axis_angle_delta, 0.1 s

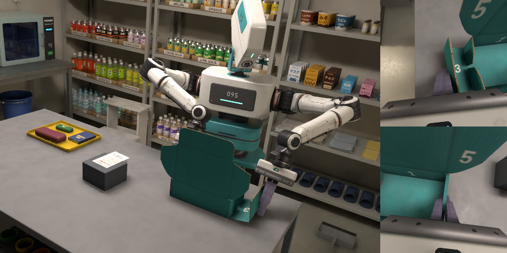R 559 -61 30, 43 -7 -90, -16 -99 0, 9. L 593 242 17, 40 -14 -90, -16 -98 9, 0. Base. Camera 1672 304 718, -89 -28 -37, -34 94 9

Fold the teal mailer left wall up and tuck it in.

right position: -0.1 0.1 -0.8; rotation: 0.50 0.80 0.33 0.7; gripper: 0.7
left position: 0.0 -0.1 0.3; rotation: -0.99 0.17 0.01 8.5; gripper: 0.0
base: 0.0 0.0 0.0
